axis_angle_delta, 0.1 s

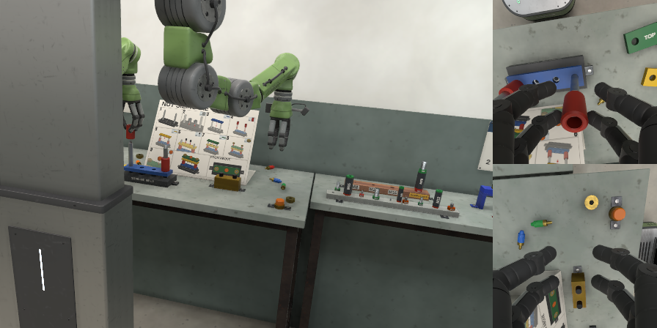R 520 -361 186, 0 0 -100, -100 4 0, 38, tips 19 -27 146, 18 27 147, -18 26 146, -18 -26 147. L 467 167 195, 1 0 -100, 18 98 1, 40, tips 18 28 146, 18 -28 147, -18 -21 148, -18 21 148. Base. Camera -742 -507 499, 94 19 -30, 22 -97 7

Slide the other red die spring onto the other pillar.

right position: 0.1 0.1 -0.1; rotation: -0.34 0.94 0.05 0.1; gripper: 3.7; thumb: 0.0 -0.1 0.0; index: 0.0 0.0 0.0; middle: 0.0 -0.1 0.0; ring: 0.0 0.0 0.0
left position: 0.0 0.0 -0.1; rotation: -0.59 0.66 0.46 0.5; gripper: 3.9; thumb: 0.0 0.0 0.0; index: 0.0 0.0 0.0; middle: 0.0 1.4 -0.4; ring: 0.0 -1.4 -0.4
base: 0.0 0.0 0.0
